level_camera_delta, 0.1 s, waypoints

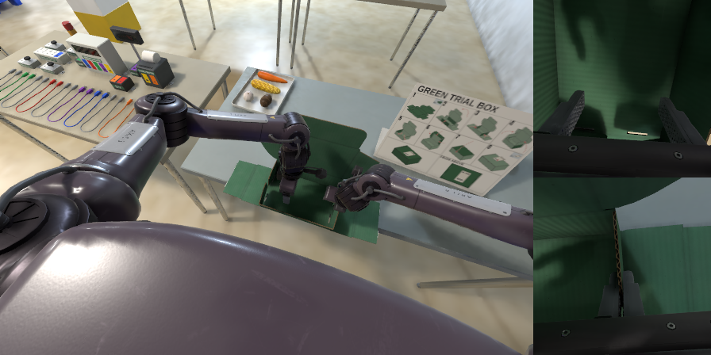R 256 668 291, 13 93 36, 94 0 -34, 2. L 84 639 317, 6 100 1, -33 3 -94, 85. Base. Camera 1506, 0 87 50, 100 0 0

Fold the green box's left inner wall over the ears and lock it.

R500504500499500501498 L460452524507503496500 B500500500
